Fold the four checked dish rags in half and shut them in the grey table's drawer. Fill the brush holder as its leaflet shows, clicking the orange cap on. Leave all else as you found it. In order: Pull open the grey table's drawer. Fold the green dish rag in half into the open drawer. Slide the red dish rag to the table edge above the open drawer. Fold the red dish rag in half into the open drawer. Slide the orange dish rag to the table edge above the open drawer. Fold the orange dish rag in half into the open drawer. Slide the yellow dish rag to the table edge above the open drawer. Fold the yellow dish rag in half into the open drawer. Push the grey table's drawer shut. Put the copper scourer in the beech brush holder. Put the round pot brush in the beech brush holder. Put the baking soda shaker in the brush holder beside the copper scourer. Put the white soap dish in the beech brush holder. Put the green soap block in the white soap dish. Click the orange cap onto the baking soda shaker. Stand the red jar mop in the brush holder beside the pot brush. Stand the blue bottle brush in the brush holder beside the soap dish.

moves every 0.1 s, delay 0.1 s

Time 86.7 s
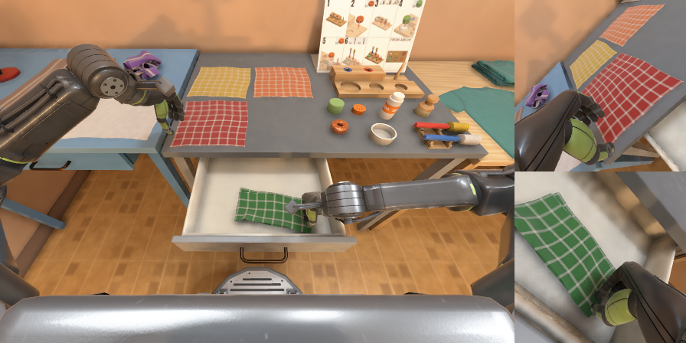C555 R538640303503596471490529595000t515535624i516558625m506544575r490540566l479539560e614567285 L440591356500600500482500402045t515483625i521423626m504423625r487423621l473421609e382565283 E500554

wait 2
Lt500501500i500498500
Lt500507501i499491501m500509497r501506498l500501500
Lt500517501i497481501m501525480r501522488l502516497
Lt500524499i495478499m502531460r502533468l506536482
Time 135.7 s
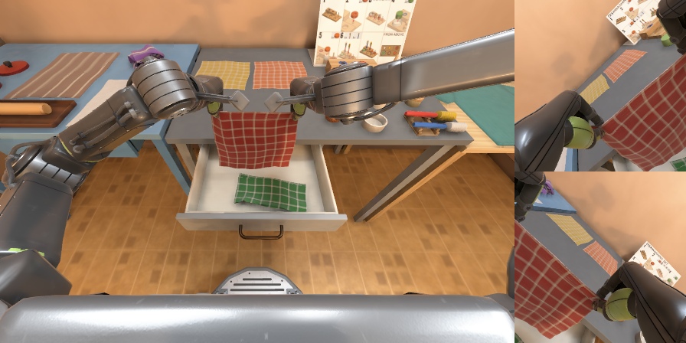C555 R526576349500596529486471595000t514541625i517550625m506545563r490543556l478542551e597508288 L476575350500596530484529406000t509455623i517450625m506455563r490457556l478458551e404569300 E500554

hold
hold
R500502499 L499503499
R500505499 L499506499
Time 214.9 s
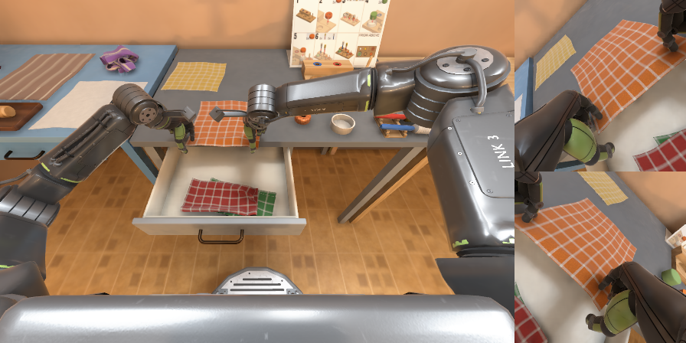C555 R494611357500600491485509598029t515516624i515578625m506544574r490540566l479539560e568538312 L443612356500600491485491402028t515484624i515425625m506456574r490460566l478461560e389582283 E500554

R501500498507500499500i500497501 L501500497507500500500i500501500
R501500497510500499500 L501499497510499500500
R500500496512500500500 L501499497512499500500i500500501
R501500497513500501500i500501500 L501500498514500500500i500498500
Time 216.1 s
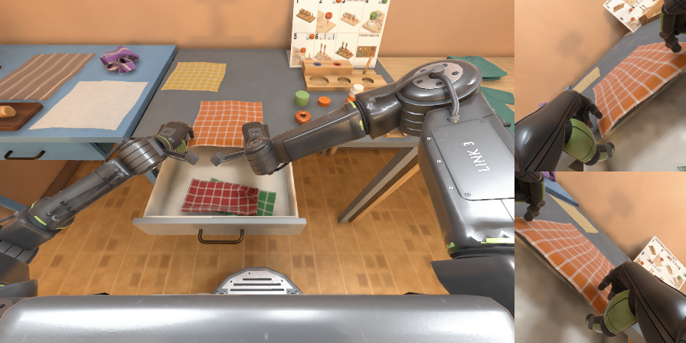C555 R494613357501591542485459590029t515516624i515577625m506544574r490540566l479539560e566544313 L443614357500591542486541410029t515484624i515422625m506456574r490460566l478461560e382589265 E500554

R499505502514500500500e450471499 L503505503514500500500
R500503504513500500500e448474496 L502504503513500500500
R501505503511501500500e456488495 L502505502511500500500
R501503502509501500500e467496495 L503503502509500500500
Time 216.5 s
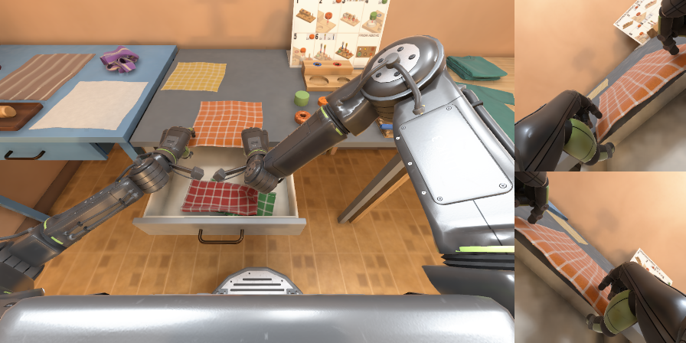C555 R492618356499580560484441579029t515516624i515577625m506544574r490540566l479539560e547537311 L442618356499580560487559420029t515484624i515422625m506456574r490460566l478461560e383597256 E500554

R501501501506500500500e478498496 L503502501506500500500
hold
hold
R501500499
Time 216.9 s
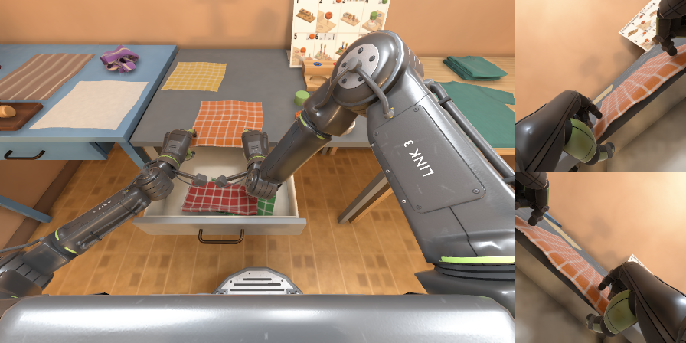C555 R492618358499574567484434573029t515516624i515577625m506544574r490540566l479539560e538536309 L443618357499575567487566426029t515484624i515422625m506456574r490460566l478461560e385601253 E500554

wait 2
L501499500
R501499501 L501498502
R501499504 L501498503
R501499505 L500498503
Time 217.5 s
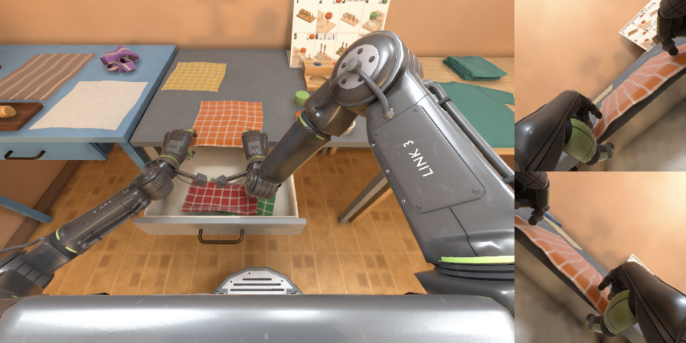C555 R492618358499574567484434573029t515516624i515577625m506544574r490540566l479539560e538536310 L443619358499575566487566426029t515484624i515422625m506456574r490460566l478461560e386601254 E500554

R501498505 L500499503
R500498505 L501498504
R500498504 L501498504
R501498503 L501497502
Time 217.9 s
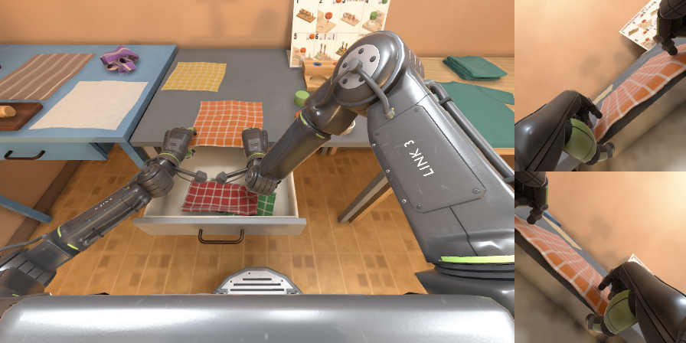C555 R492618360499574567484434573029t515516624i515577625m506544574r490540566l479539560e538536310 L443618359499575566487566426029t515484624i515422625m506456574r490460566l478461560e386601255 E500554

R501497502 L501497501
R501496500 L501496500
R501496499 L501495499
R501496499 L501493499
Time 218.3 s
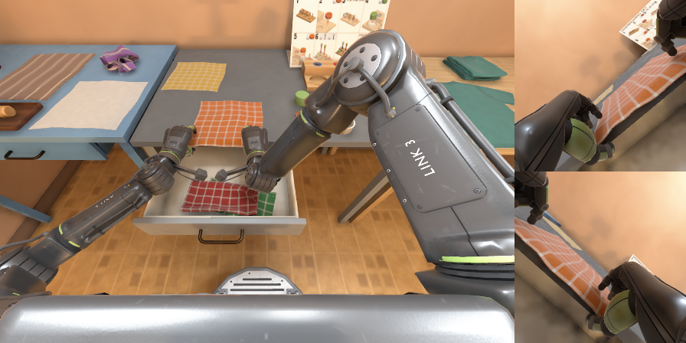C555 R493616364500574567485434574029t515516624i515577625m506544574r490540566l479539560e540534311 L444616364500575566486566426029t515484624i515422625m506456574r490460566l478461560e386599259 E500554

R501495499 L501493499
R501495499e505500501 L500493499
R501495500 L500493499
R501496499 L501494499
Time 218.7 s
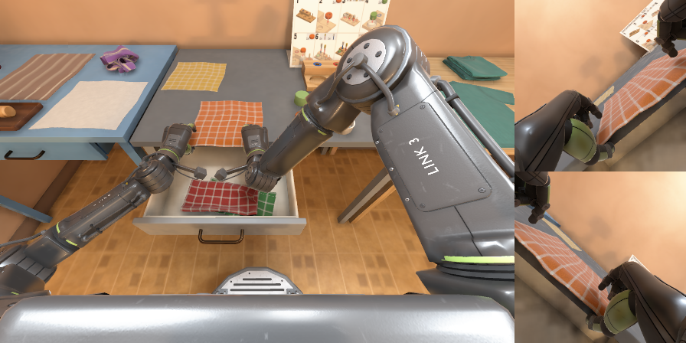C555 R492616361499574567484434573029t515516624i515577625m506544574r490540566l479539560e540535309 L443615360499575566487566426029t515484624i515422625m506456574r490460566l478461560e386600256 E500554

R500496499 L501496499
hold
hold
hold
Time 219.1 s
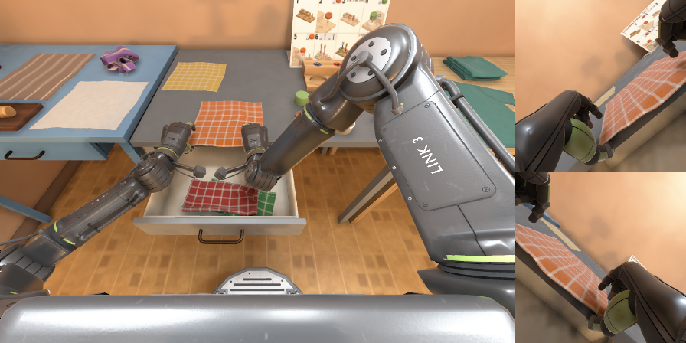C555 R492615362499574567484434573029t515516624i515577625m506544574r490540566l479539560e540534309 L443614360499575566487566426029t515484624i515422625m506456574r490460566l478461560e385600257 E500554

R501499498t500505500i500496500 Lt500495500i500505500
R501499497 L501498498
R501498497t500505500i500496500 L501498497t500495500i500505500
R501498497t500504500i500496500 L501498497t500496500i500505500
R501498497t500504500i500496500 L501499497t500496500i500505500
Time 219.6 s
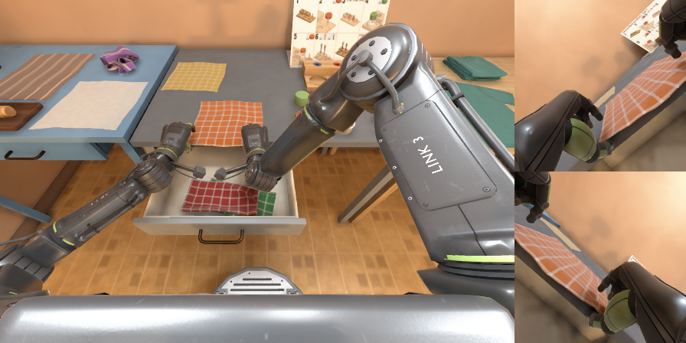C555 R493613363500574567485434574022t515522624i515573625m506544574r490540566l479539560e541532311 L444612363500575566486566426022t515479624i515428626m506456574r490460566l478461560e385598260 E500554

R501498497t500504500i500496500 Lt500496500i500505500
R501498497t500504500i500496500 L501499498t500496500i500505500
R501498497t500504500i500496500 L501498497t500496500i500505500
R501498497t500504500i500496500 L501498497t500496500i500506500
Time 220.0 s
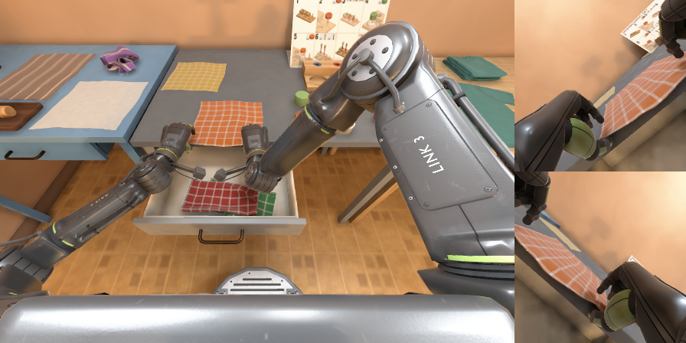C555 R492615360499574567484434573015t516526624i515568625m506544574r490540566l479539560e540534309 L443614359499575566487566426014t515474624i516434626m506456574r490460566l478461560e385600256 E500554

R501498497t500504500i500496500e503502501 L501499497t500496500i500506500
R501499497t500504500i500496500 Lt500496500i500506500
R502499497t499504500i500496500 L501498498t500496500i501506500
Rt499504500i500495500 L501498498t500495500i501506500
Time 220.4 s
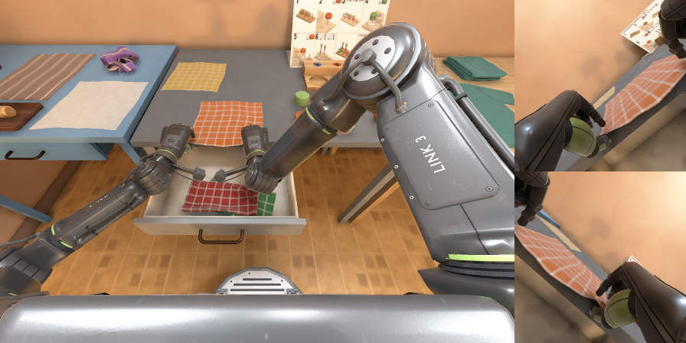C555 R493608363500575567484434574007t516531624i516563625m506544574r490540566l479539560e542528313 L444608362499575567486566426005t515469624i516441626m506456574r490460566l478461560e385593259 E500554

R501498499t499504500i500495500 Lt500495500i501506500
Rt500505500i500495500 Lt499495500i500506499
Rt500505500i500495500 Lt500495500i501507498
Rt500505500i500495500 Lt500495500
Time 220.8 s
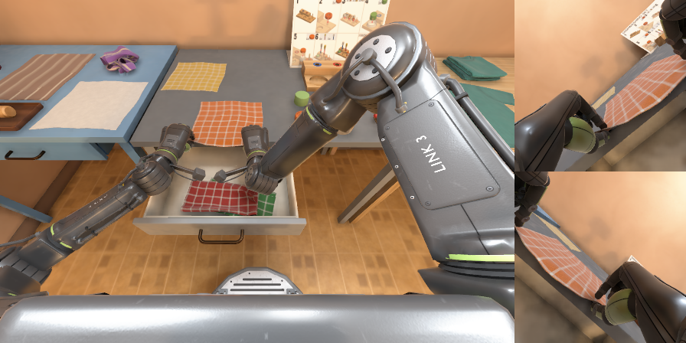C555 R493608362500574567484434574000t515537625i516557626m506544574r490540566l479539560e542528313 L444608362499575566486566426000t515463625i517448626m506456574r490460566l478461560e385593259 E500554

Rt500505500i501495500 Lt500494500
Rt500505500i501494499 Lt500492500
Rt500507499i501493498 Lt500493499i500501500
Rt500507497i501492497 Lt501484494i502513495m500500498r500500499l501500499
